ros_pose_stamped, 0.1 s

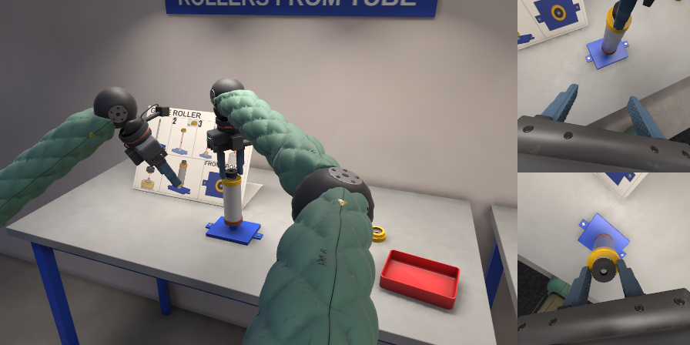R 932 265 192, 0 0 -100, 85 -52 0, 41. L 785 352 226, 41 -23 -88, -48 -88 0, 78. Base. Camera 128 -257 633, 80 43 -42, 48 -88 -1
right_pose: {position: {x: 0.9318, y: 0.2650, z: 0.1924}, orientation: {x: -0.872, y: -0.490, z: 0.001, w: 0.001}}
right_gripper: {position: 0.0407}
left_pose: {position: {x: 0.7846, y: 0.3521, z: 0.2262}, orientation: {x: 0.940, y: -0.240, z: 0.234, w: 0.061}}
left_gripper: {position: 0.0780}
base: {forward: 0.0000, left: 0.0000, turn_left: 0.000}

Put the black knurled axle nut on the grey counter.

right_pose: {position: {x: 0.9320, y: 0.2652, z: 0.1925}, orientation: {x: -0.965, y: -0.261, z: 0.001, w: 0.001}}
left_pose: {position: {x: 0.7849, y: 0.3520, z: 0.2262}, orientation: {x: 0.940, y: -0.240, z: 0.234, w: 0.060}}
